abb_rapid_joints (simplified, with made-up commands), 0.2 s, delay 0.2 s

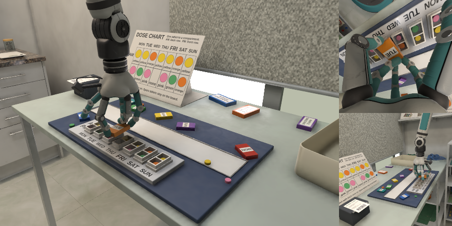R joints -13 43 122 -1 14 -1, 467 91 81, 2 0 -100, 97 26 2, 49, tips 0 -54 147, 111 -36 130, 12 17 147, -14 17 146, 6 2 134. Torso joints 896. Base. Camera 151 -469 383, 61 69 -40, 75 -66 -1
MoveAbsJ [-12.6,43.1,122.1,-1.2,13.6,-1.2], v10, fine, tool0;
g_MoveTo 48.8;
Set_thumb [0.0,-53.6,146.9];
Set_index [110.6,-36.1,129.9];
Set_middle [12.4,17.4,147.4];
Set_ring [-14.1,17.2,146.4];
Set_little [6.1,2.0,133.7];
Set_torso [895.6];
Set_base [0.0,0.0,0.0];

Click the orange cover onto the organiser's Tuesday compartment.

MoveAbsJ [-21.5,45.5,119.4,-2.3,13.8,17.4], v200, fine, tool0;
g_MoveTo 33.6;
Set_thumb [0.0,-45.8,146.1];
Set_index [111.4,-36.4,129.1];
Set_middle [12.0,11.6,145.4];
Set_ring [-13.7,13.7,145.3];
Set_little [6.4,1.6,133.5];
Set_base [-0.2,-0.2,0.0];
